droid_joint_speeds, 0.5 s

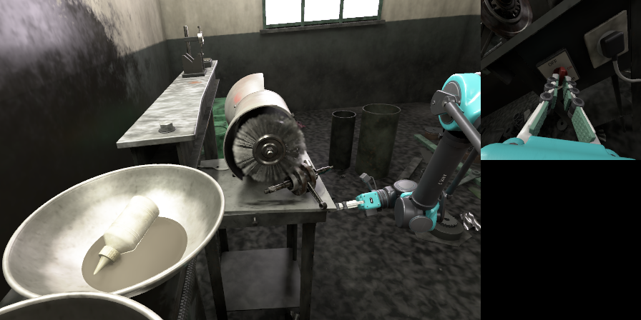R joints 103 80 161 80 101 -50, 305 -703 601, 98 -4 -18, -15 -74 -65, 10. Camera 559 63 1206, 2 -89 -46, -100 1 -7

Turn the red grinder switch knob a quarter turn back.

[0.00, -0.01, 0.01, -0.01, -0.01, -1.39, 1.00]
